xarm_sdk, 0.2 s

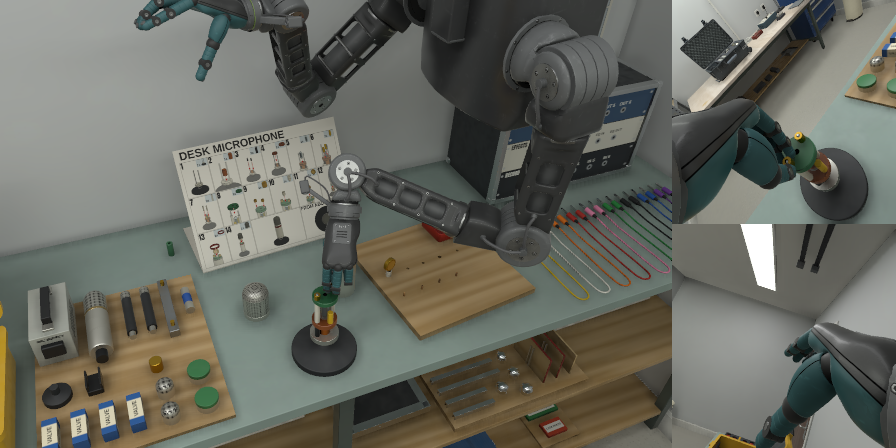R 582 -62 629, 76 30 -57, 61 -7 79, 96, tips 15 -12 123, 21 106 124, 4 106 125, -13 107 122. L 376 112 185, 0 -1 -100, -46 -89 1, 5, tips 15 -35 124, 23 -57 125, 6 -54 125, -10 -40 64. Base. Camera 734 885 1009, -33 -71 -62, -91 41 2
right.set_servo_cartesian([582.5, -62.3, 629.2, 125.9, -13.8, 101.9])
right.set_gripper_position(850)
right.move_thumb(15.0, -12.1, 123.1)
right.move_index(21.1, 105.7, 124.2)
right.move_middle(4.0, 106.3, 125.3)
right.move_ring(-12.5, 106.7, 121.6)
left.set_servo_cartesian([375.9, 112.1, 184.6, 179.6, -0.5, -27.7])
left.set_gripper_position(43)
left.move_thumb(15.0, -35.2, 124.0)
left.move_index(23.4, -56.7, 125.2)
left.move_middle(6.3, -53.5, 125.5)
left.move_ring(-10.0, -40.5, 64.3)
base.move(0.0, 0.0, 0.0)

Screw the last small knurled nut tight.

right.set_servo_cartesian([582.6, -62.3, 629.3, 125.9, -13.8, 101.9])
right.move_thumb(14.9, -12.0, 123.1)
left.set_servo_cartesian([376.7, 112.9, 184.6, 180.0, -0.6, -36.2])
left.set_gripper_position(0)
left.move_thumb(15.9, -40.6, 122.0)
left.move_index(22.7, -54.4, 123.8)
left.move_middle(6.4, -49.7, 123.5)
left.move_ring(-10.0, -40.5, 61.3)
base.move(-0.1, 0.0, 0.0)
